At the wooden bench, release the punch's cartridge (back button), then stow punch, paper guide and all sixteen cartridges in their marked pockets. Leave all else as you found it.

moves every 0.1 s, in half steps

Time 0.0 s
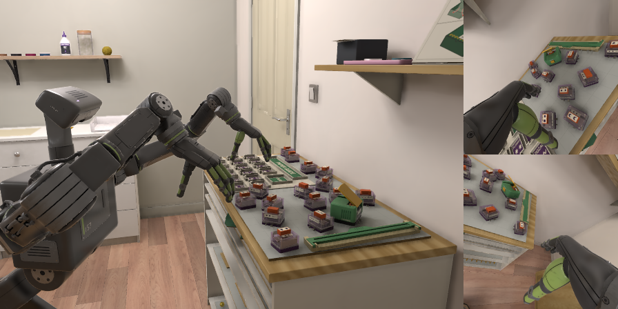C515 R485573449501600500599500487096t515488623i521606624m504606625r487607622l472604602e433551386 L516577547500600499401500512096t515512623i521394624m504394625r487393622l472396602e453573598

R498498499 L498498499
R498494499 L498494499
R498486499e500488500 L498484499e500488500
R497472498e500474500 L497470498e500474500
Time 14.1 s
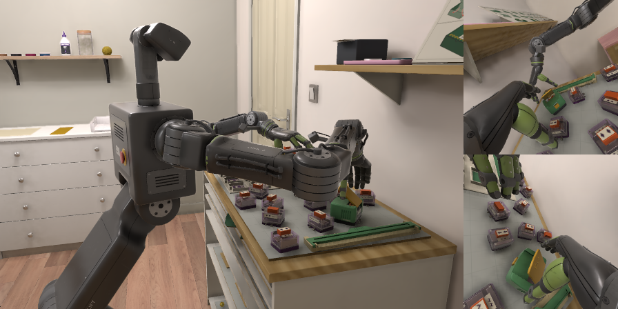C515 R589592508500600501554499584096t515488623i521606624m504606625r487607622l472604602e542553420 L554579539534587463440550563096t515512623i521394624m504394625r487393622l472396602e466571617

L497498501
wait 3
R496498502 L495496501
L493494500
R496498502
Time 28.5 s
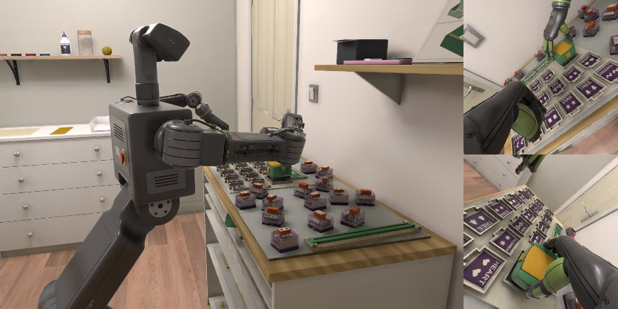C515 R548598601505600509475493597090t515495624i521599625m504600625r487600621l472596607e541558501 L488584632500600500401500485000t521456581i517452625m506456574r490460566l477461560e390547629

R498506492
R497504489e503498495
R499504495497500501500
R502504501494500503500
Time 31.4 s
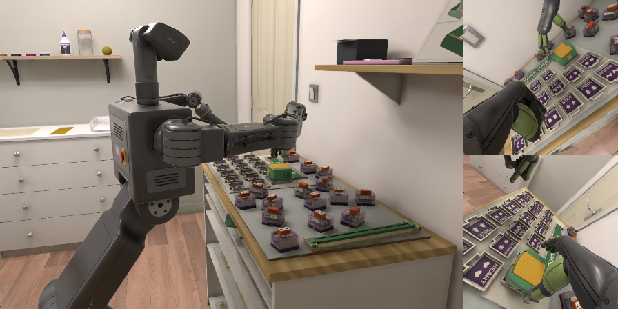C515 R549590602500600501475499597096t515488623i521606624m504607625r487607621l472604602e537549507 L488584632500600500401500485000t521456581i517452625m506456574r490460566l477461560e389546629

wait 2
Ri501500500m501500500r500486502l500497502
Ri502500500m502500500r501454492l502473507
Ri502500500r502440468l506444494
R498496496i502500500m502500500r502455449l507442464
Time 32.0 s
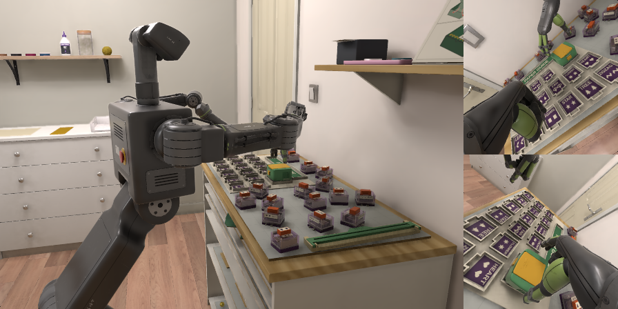C515 R549591602500600501475499597096t515488623i523606624m505607625r488559611l474571609e537549507 L488584632500600500401500485000t521456581i517452625m506456574r490460566l477461560e390546629

Rr502480459l504467454
Rr501496481l501493469
Rl500500490
Rr500500495l501500495
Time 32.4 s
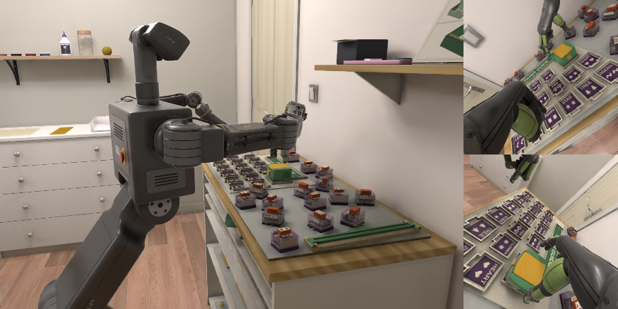C515 R549590602500600501475499597096t515488623i524605624m507607625r490540571l478539563e537549506 L488584632500600500401500485000t521456581i517452625m506456574r490460566l477461560e390546629

Rl500501496
Rl500501497
Rt500504501i500497501m500497500
R495498485t500517502i500483502m500488500
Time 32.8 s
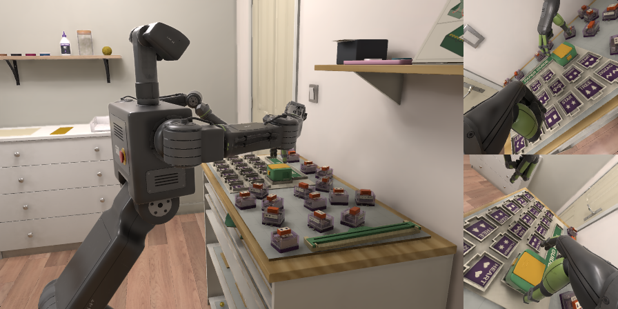C515 R549590602500600501475499597096t515489623i524605624m507606625r490540566l479539560e537549506 L488584632500600500401500485000t521456581i517452625m506456574r490460566l477461560e390546629

R487498470i500484501m500488500
R478498441t499506500m500488500
R468498415t499503500m500495500e550496409
R466500398500498500500t500502500m500495500
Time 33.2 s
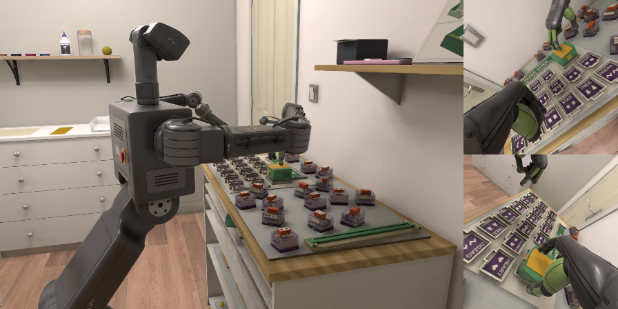C515 R545590593500600501475499597073t515502624i524589625m506592625r490540566l479539560e545549493 L488584632500600500401500485000t521456581i517452625m506456574r490460566l477461560e390546629

R467498393499496502500t500506500i500498500m500499500r500501499 L499496497
R470498391499496502500t500501500i500500501m500499500r500501500
R477500392499496502500i500501500m500499500
R484500392499494502500i500501500e514496400
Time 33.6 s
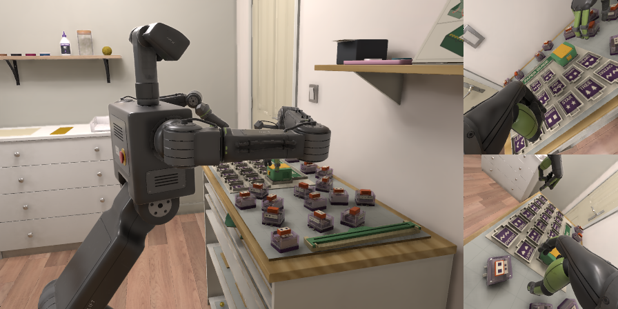C515 R539591571500600501473499596068t515506625i524589626m506590625r490540566l479539560e552549470 L488584632500600500401500485000t521456581i517452625m506456574r490460566l477461560e390546629

R492498389499494502500e507496400
R502496388499494502500
R508498389497492501500
R516498392497492501500
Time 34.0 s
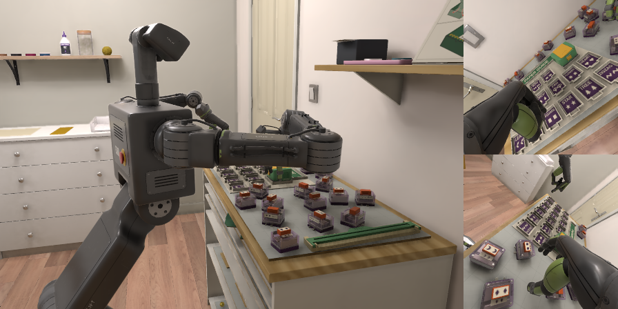C515 R537591548500600501469499595069t515505625i524589625m506589625r490541566l479539560e552550448 L488584632500600500401500485000t521456581i517452625m506456574r490460566l477461560e390546629

R525498392499492502500
R535498395499490502500
R542498399500488500500e470498416
R547500402500488500500
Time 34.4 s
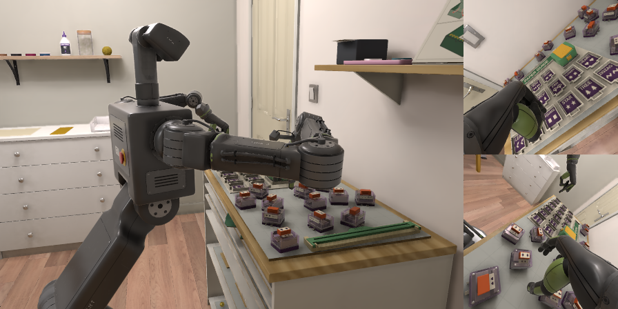C515 R544591523500600501461499592069t515505625i524589625m506589625r490541566l479539560e546551428 L488584632500600500401500485000t521456581i517452625m506456574r490460566l477461560e390546629

R555502405500490500500
R561506410499490502500
R565508415500488500500
R561514426498490499500
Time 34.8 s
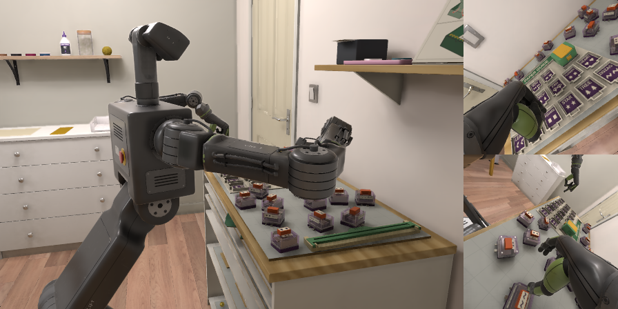C515 R557592504500600501454499589069t515505625i524589625m506589625r490541566l479539560e540552416 L488584632500600500401500485000t521456581i517452625m506456574r490460566l477461560e390546629

R554522439498492499500
R540524458500494500500
R522522478500496500500
R508514491e500498500
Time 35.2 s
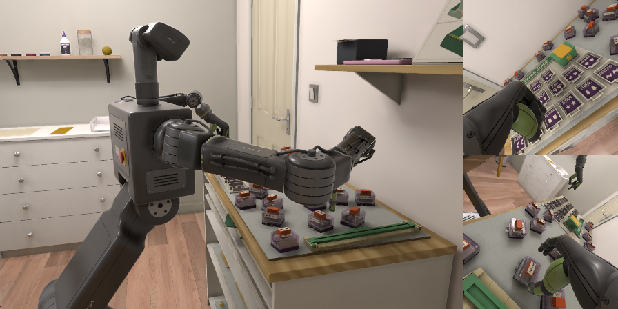C515 R566597494500600501450499587069t515505625i524589625m506589625r490541566l479539560e538553414 L489584632500600500401500485000t521456581i517452625m506456574r490460566l477461560e390546629

Re502492501
hold
hold
hold
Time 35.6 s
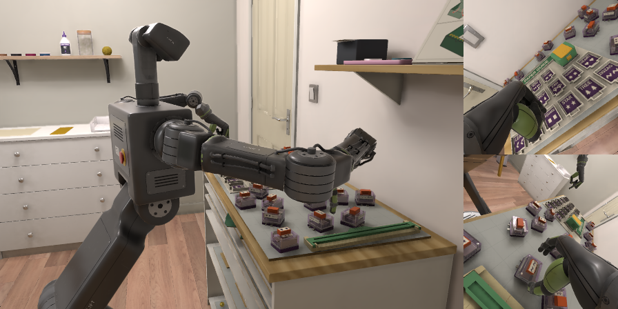C515 R566598494500600501450499586069t515505625i524589625m506589625r490541566l479539560e538552414 L488584632500600500401500485000t521456581i517452625m506456574r490460566l477461560e390546629

hold
hold
R499500502
hold
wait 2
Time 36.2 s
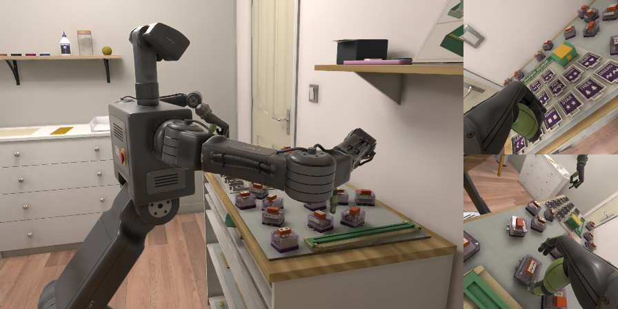C515 R566598494500600501450500587069t515505625i524589625m506589625r490541566l479539560e539552415 L489584632500600500401500485000t521456581i517452625m506456574r490460566l477461560e390546629

R497510498
R497524498
R498534499
R498538499
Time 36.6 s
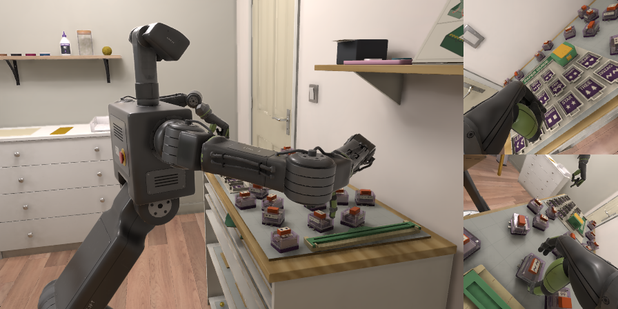C515 R566603494500600501450500587069t515505625i524589625m506589625r490541566l479539560e538554415 L488584632500600500401500485000t521456581i517452625m506456574r490460566l477461560e390546629

R498532499
R498520499
R498508499
hold
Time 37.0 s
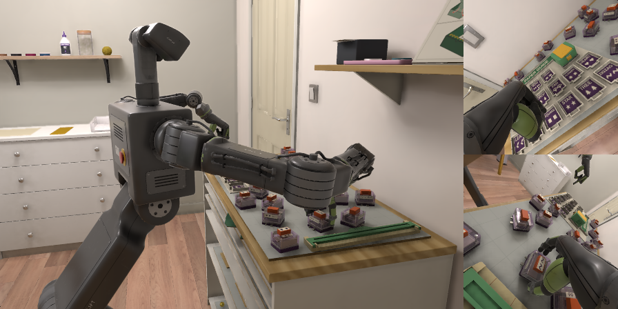C515 R566608495500600501450499587069t515505625i524589625m506589625r490541566l479539560e538556415 L489584632500600500401500485000t521456581i517452625m506456574r490460566l477461560e390546629

hold
hold
Rt500511500i500489500m500489500
R499498497500502500500t500508500i500496500m500496500r500500499
Rt500502500i500497500m500497500r500499500
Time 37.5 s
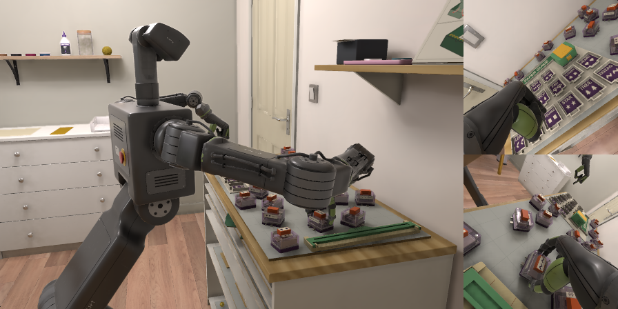C515 R566608494500600501450500587056t515511625i524583626m506583625r490541566l479539560e538556415 L489584632500600500401500485000t521456581i517452625m506456574r490460566l477461560e390546629

R498498499500504500500t500502500i500498500m500498500
Rt501516498i499490499m500490498r500500498l500500498
R498498499501504498500t502530494i499484498m499484496r500500497l501500497
R498496499501504498500t503535491i499482497m499483495r500500497
